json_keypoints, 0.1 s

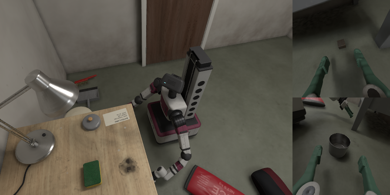R 474 -27 88, -15 88 -44, 99 16 -1, 100. L 443 473 63, 83 7 -56, 8 -100 0, 70. Camera 523 856 1690, -18 -60 -78, -96 27 1
{"right": {"points": [491.3, -132.7, 141.0, 414.6, -36.1, 88.2, 533.1, -17.1, 87.1]}, "left": {"points": [344.3, 464.4, 129.9, 447.2, 428.3, 62.5, 439.7, 517.9, 62.9]}}

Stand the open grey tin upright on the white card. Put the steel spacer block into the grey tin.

{"right": {"points": [491.4, -132.7, 134.4, 414.8, -36.0, 81.6, 533.3, -17.1, 80.7]}, "left": {"points": [344.3, 464.7, 123.0, 447.2, 428.4, 55.7, 439.7, 518.1, 56.0]}}
